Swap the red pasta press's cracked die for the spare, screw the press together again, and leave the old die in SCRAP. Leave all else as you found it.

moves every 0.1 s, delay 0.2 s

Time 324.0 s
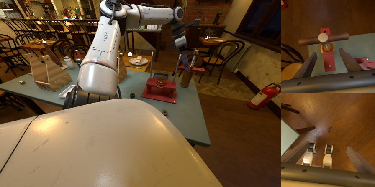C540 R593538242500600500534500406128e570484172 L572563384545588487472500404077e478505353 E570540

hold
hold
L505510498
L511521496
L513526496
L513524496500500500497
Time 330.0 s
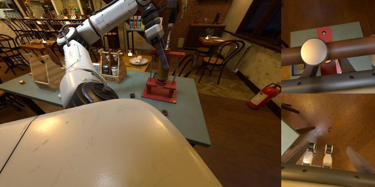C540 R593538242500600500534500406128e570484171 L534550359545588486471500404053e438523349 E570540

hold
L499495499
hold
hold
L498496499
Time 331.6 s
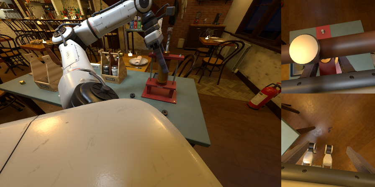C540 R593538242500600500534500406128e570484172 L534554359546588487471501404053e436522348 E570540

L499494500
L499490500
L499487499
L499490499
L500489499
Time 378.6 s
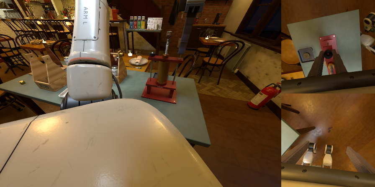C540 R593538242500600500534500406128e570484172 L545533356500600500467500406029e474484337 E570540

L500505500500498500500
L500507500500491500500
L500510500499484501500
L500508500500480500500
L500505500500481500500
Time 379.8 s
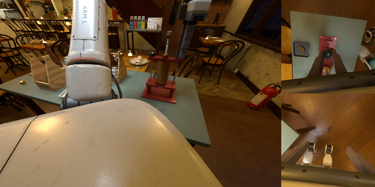C540 R593538242500600500534500406128e570484172 L545538356500600500497500400028e473483337 E570540

L500501500500547500500
L500501500500557500500
L500501500500559500500
L500501500500560500500
L500501500500560500500
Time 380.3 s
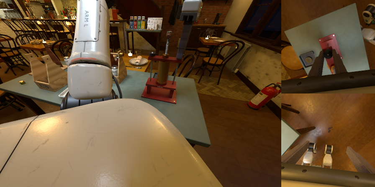C540 R593538242500600500534500406128e570484172 L545538356500600500443500418028e473487340 E570540

L500501500500559500500
L500501500500559500500
L500501500500560500500
L500501500500560500500e500504503
L500501500499559500500
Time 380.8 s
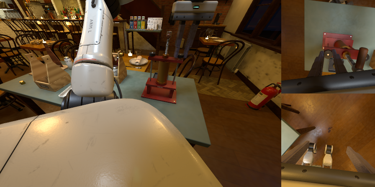C540 R593538242500600500534500406128e570484172 L545538356500600500401500515028e474493345 E570540

L500501500500559500500e499500500
L500501500500559500500
L500501500499559500500e499500500
L500501500499558500500
L500501500500558500500e499500499
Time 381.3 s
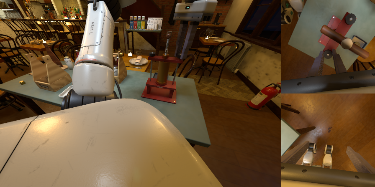C540 R593538242500600500534500406128e570484172 L545538356500600500472500596028e474495347 E570540

L500501500499559500500
L500501500499559500500e499500500
L500501500499559500500
L500501500500559500500e499499499
L500501500500559500500
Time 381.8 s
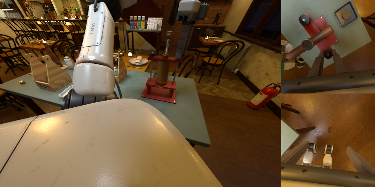C540 R593538242500600500534500406128e570484172 L545538356500600500574500567028e474495347 E570540

L500501500500559500500e499499499
L500501500499559500500
L500501500499558500500e499499499
L500501500499558500500
L500501500500555499510
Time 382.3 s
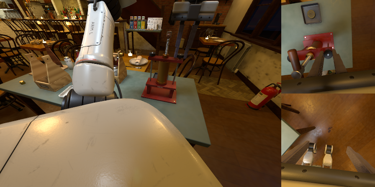C540 R593538242500600500534500406128e570484172 L545538356500600500593500462028e474495347 E570540

L500501500499534499500
L500501500499512500500
hold
hold
hold
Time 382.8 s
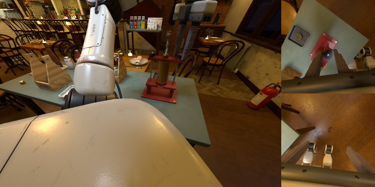C540 R593538242500600500534500406128e570484172 L545538356500600500542500409038e475497348 E570540

L500500500500475500500
L500500500500451500500
L500499500501443500500
L500500499501443501500
L500500500500443500500
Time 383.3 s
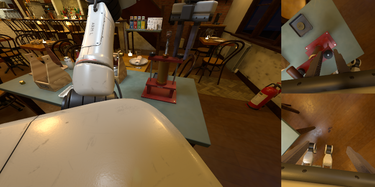C540 R593538242500600500534500406128e570484172 L545538356500600500579500438038e474495347 E570540

L500500500500443500500e497488490
L500499500500443500500
L500499500500443500500
L500500500500443500500
L500500500500443501500e500492492
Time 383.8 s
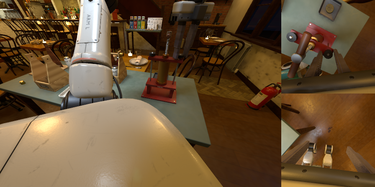C540 R593538242500600500534500406128e570484172 L545538356500600500595500531038e473489342 E570540

L500500500500443501500
L500500500500443500500e500498498
L500499500500443500500e499503503
L499500500500443500500e500502502
L500500500500443500500e500500500
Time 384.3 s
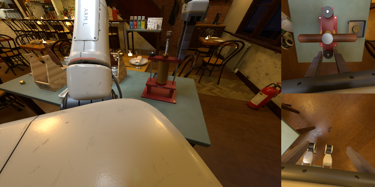C540 R593538242500600500534500406128e570484172 L545538356500600500505500600038e473485338 E570540

L500500500500443500500e500501501
L500500500500442501500e501499499
L500500500500442501500e501499499
L500500500500443500500e500501501
L500500500500443500500e499501501
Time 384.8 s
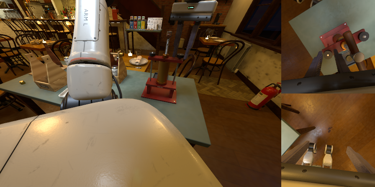C540 R593537242500600500534500406128e570484172 L545538356500600500413500550038e473485339 E570540

L500500500500443500500e499500500
L500500500500443500500e499500500
L500500500500443500500e499499499
L500500500500443500500e500500500
L500499499500443500500
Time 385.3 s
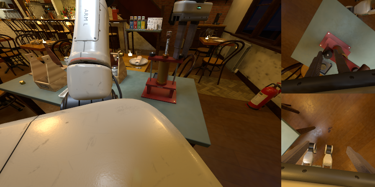C540 R593538242500600500534500406128e570484172 L545538356500600500416500446038e473486339 E570540

L500500500500447500462
L500499500500467500500
L500500500500488500500
hold
hold
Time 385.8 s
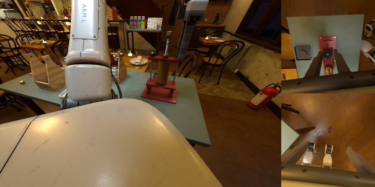C540 R593538242500600500534500406128e570484172 L545538356500600500482500402038e473483336 E570540

hold
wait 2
L500500499500525500500
L500500499500549500500
L500500499500557500500
L500500499500558500500
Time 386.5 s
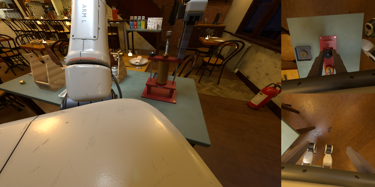C540 R593538242500600500534500406128e570484172 L545538356500600500470500405029e473483337 E570540

L500500499499559500500
L499500499499559500500
L499500498499559500500
L499500498499558500500
L499500498499558500500
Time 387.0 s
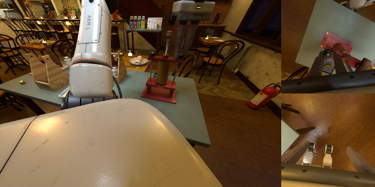C540 R593538242500600500534500406128e570484172 L545538356500600500404500472029e473490343 E570540

L499500498499558500500
L499500498499558500500e500504503
L499500499499558500500e499499499
L499500499499558500500
L498500499499558500500e499500500
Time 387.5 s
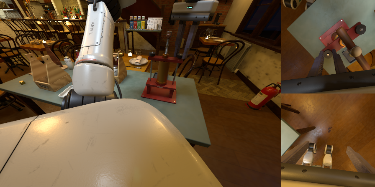C540 R593538242500600500534500406128e570484172 L545538356500600501440500580029e474495346 E570540

L498500499499559500500
L498500499499559500500e500499499
L498500499499558500500
L499500499500558500500e500499500
L499500499500558501500
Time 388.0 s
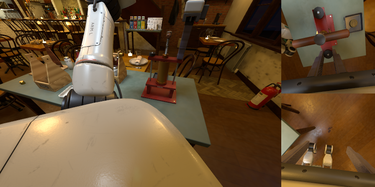C540 R593538242500600500534500406128e570484172 L545538356501600500545500589029e474494346 E570540

L499500500500558500500e501501501
L499500500500558500500e499499499
L499500500500558500500e500499499
L499500500500558500500e500500500
L499500500500557500500
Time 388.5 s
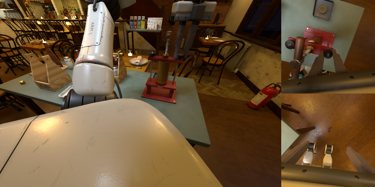C540 R593538242500600500534500406128e570484172 L545538356500600500600500501029e474495347 E570540

L499500500500557500500
L499500500500554500510
L500500500500533500500
L500500499500511500500
L500500499500502500500
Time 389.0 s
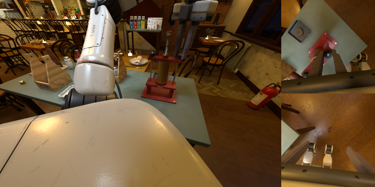C540 R593538242500600500534500406128e570484172 L545538356500600500556500417029e474497348 E570540

hold
L500500500
hold
hold
L500500500500475500500
L500500500500451500500
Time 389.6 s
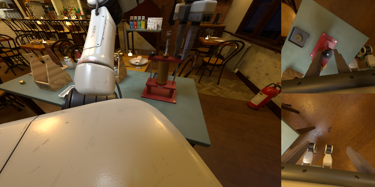C540 R593538242500600500534500406128e570484172 L545538355500600500539500408039e475498349 E570540

L500500500500444500500
L500500500500443500500
L500500500500442501500
L500500500500443500500
L500500500500443500500e497487490
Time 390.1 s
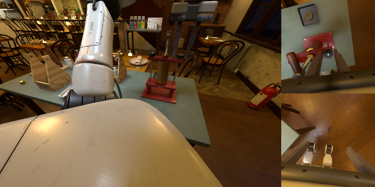C540 R593538242500600500534500406128e570484172 L545538355500600500597500474039e474494346 E570540

L500500500500443500500
L500499500500443500500
L500500500500443501500
L500500500500442501500e501492492
L500500500500442500500
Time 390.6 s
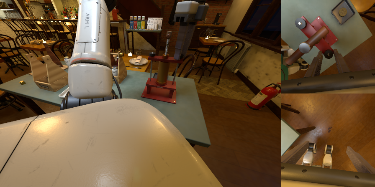C540 R593538242500600500534500406128e570484172 L545538355500600500567500574039e473488341 E570540

L500500500500443500500e499499498
L500500500500443500500e500503502
L500500501500443500500e500501501
L500500500500443500500e500500501
L500500500500443501500e501499500
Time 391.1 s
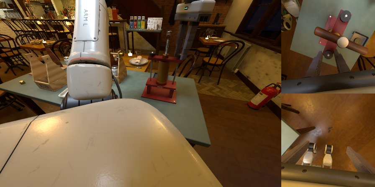C540 R593537242500600500534500406128e570484172 L545538355500600500465500594039e473486339 E570540

L500500500500442501500e501499499
L500500500500442500500e500501500
L500500500500443500500e499502501
L500500500500443500500e500500500
L500500500500443500500e500500501
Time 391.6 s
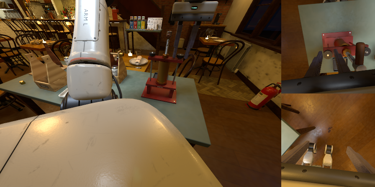C540 R593537242500600500534500406128e570484172 L544538356500600500401500511039e473485339 E570540

L500500500500443500500e500500500
L500500500500442500500e500498498
L500500500500442500500
L500500500500447500461e500497497
L500500500500467500500
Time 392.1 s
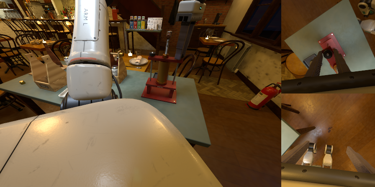C540 R593538242500600500534500406128e570484172 L545538356500600500445500417039e473485338 E570540

hold
hold
L500500499500500500500
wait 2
L500500499500525500500
L500500499500549500500
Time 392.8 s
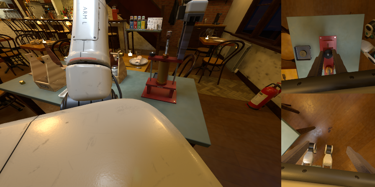C540 R593537242500600500534500406128e570484172 L545538356500600500482500402029e473484337 E570540

L500500499500557500500
L500500499500558500500
L500500499500559500500
L499500499499559500500
L499500499499559500500
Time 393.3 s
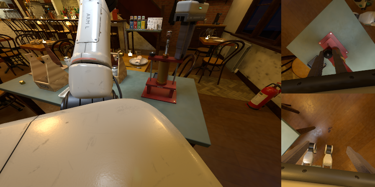C540 R593537242500600500534500406128e570484172 L545538356500600500424500435029e473489342 E570540

L499500499499559500500
L499500499499559500500e500506505
L499500499499558500500
L499500499499558500500e499501501
L499500499499559500500
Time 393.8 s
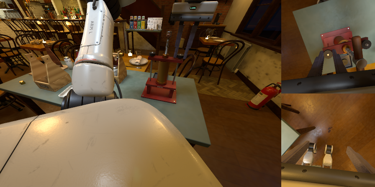C540 R593538242500600500534500406128e570484172 L545538356500600500413500549029e474494346 E570540

L498500499499559500500e499500499
L498500499499558500500
L498500499499558500500e499502501
L498500500499559500500e499500500
L498500500499559500500e500500500
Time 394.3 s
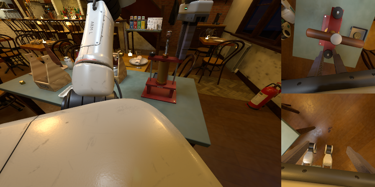C540 R593538242500600500534500406128e570484172 L545538356500600501493499600029e474495347 E570540

L498500500499558500500e500500500
L498500500499558500500e500500500
L498500500500559501500e501500500
L499500500500559500500e501500501
L499500500500558500500e500499500
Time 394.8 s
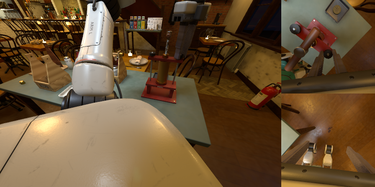C540 R593537242500600500534500406128e570484172 L545538356501600500586499552029e473495347 E570540

L499500500500558500500
L499500500500558500500e500501500
L499500500500558500500
L499500500500554500510
L499500500500533500500
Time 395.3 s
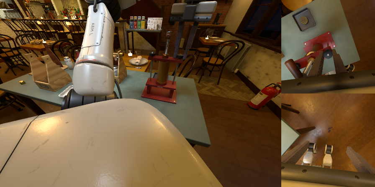C540 R593537242500600500534500406128e570484172 L545538355500600500578500437029e474495347 E570540

L500500500500511500500
L500500500500502500500
hold
hold
L500500500500475500500
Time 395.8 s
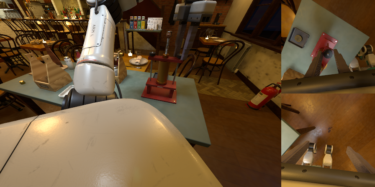C540 R593537242500600500534500406128e570484172 L545538356500600500536500407039e474497348 E570540

L500500500500451500500
L500499500500443500500
L500499500500442500500
L500500500500442500500e497487491
L500500500500442501500
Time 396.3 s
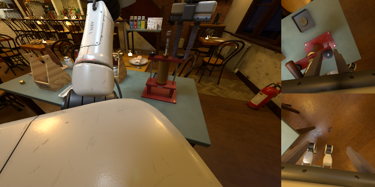C540 R593537242500600500534500406128e570484172 L545538356500600500588500452039e474494346 E570540

L500500500500442501500
L500500500501443500500
L500500500501443500500
L500499500500442500500
L500500500500442500500e500495495
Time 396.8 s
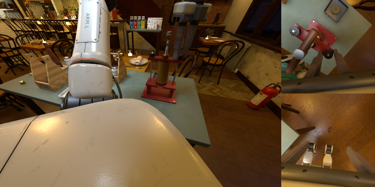C540 R593538242500600500534500406128e570484172 L545539356500600500582500557039e473488341 E570540

L500500500500443500500e500500500
L500500500500443500500e501502502
L500500500500442500500e501501501
L500500500500442500500e501500500
L500500500500442500500e501500500
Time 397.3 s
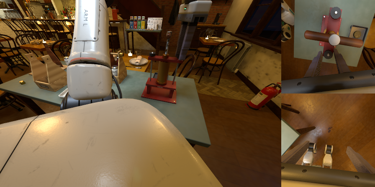C540 R593538242500600500534500406128e570484172 L545538356500600500498500600039e473486339 E570540

L500500500500442500500e501499499
L500500500499442500500e500499500
L500500500500443500500e500501502
L500500500500443500500e500501501
L500500500500442500500e500500500
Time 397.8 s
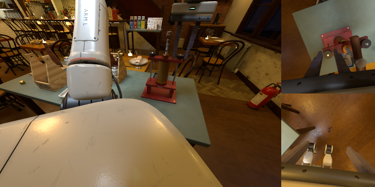C540 R593538242500600500534500406128e570484172 L545538356500600500405500532039e473486339 E570540

L500500500500442500500e500500500
L500500500500442500500e500499499
L500500500500442500500e500500499
L500499500500442500500
L500500500500447500461
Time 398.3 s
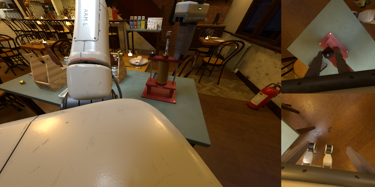C540 R593538242500600500534500406128e570484172 L545539356500600500428500430039e473485339 E570540

L500500499500467500500
hold
L500500500500498500500
hold
hold
